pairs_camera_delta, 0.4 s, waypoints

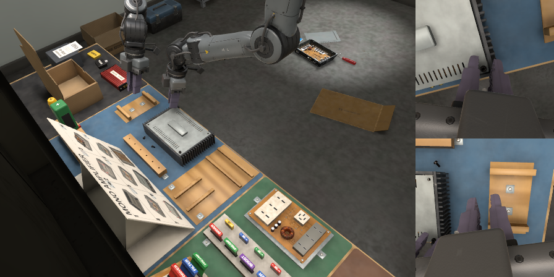R -266 -180 1167, -14 84 53, -80 -41 44, 17. L -128 -132 1187, -18 72 68, -27 -69 66, 17. Base. Camera 868, -7 -66 -75

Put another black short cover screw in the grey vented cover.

R: position x=+0 y=+0 z=+0 | L: position x=-51 y=+69 z=-74 rotation rx=+4.7 ry=-10.3 rz=-22.6 grip=+5
